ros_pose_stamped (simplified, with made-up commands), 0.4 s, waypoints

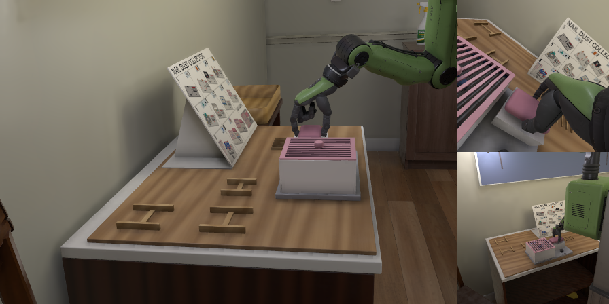R 374 -264 876, 0 0 -100, 92 -40 0, 33, tips 16 14 124, 15 79 125, 7 45 63, -10 43 55. Base. Camera 842 960 1238, -19 -93 -30, -97 22 -6
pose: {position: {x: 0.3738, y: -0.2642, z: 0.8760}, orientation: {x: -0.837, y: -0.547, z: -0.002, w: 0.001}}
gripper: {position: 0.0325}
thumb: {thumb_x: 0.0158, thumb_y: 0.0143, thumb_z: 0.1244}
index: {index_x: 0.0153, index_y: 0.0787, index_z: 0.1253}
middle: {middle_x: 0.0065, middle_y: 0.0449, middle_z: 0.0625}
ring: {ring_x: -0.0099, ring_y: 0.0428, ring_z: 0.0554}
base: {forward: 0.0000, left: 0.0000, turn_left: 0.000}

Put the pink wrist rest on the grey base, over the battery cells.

pose: {position: {x: 0.3732, y: -0.2644, z: 0.8739}, orientation: {x: -0.837, y: -0.547, z: -0.002, w: 0.000}}
gripper: {position: 0.0308}
thumb: {thumb_x: 0.0157, thumb_y: 0.0131, thumb_z: 0.1244}
index: {index_x: 0.0153, index_y: 0.0798, index_z: 0.1253}
